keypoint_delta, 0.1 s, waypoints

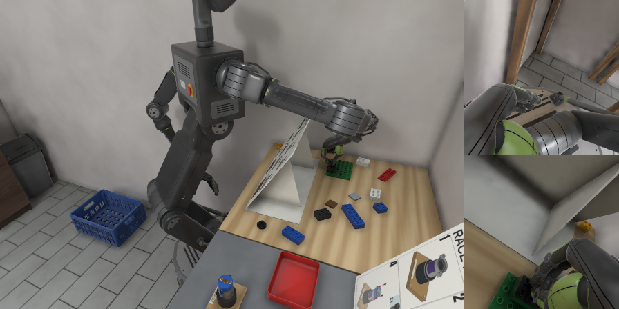R 382 644 951, 4 100 -2, -90 5 44, 0, tips 16 43 122, 23 54 124, 6 51 122, -10 40 65, -22 39 59. L -177 908 1104, 2 63 -78, -96 -21 -19, 96, tips 15 12 123, 21 -106 124, 4 -106 125, -12 -107 122, -28 -104 102. Base. Camera 1464, -2 53 85, 100 4 0

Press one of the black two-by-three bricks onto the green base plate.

R502518498508500494484500506t498489503i501505502m501509505r500500501l500500501 L501500500499500500499500500t500500500i500500500m500500500r500500500l500500500 B500500500
